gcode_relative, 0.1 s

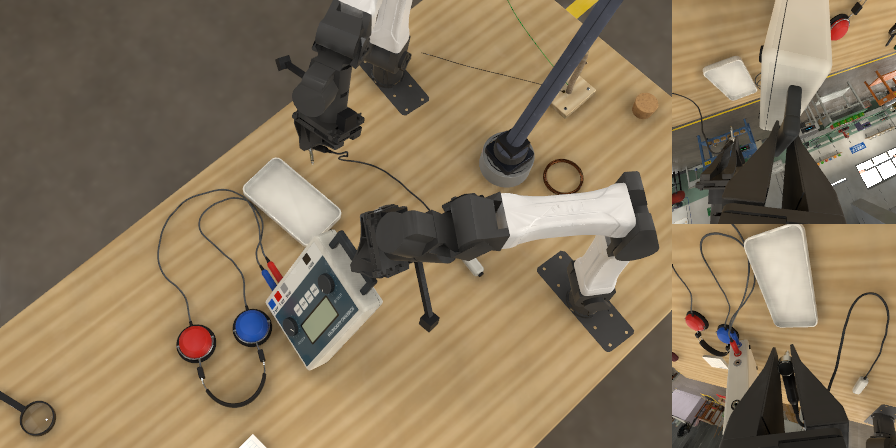R 335 -189 175, 32 27 -91, -93 -11 -36, 15. L 416 74 251, 36 -63 -68, 87 -3 49, 12. Camera 732 447 1590, -23 -31 -92, -81 59 0

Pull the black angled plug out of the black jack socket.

T1 G91 G1 X6.5 Y-3.5 Z-11.8 A-3.4 B-0.8 C1.3 S4.5
T2 G91 G1 X-0.9 Y-0.9 Z-8.6 A0.3 B0.1 C-0.4 S0.4
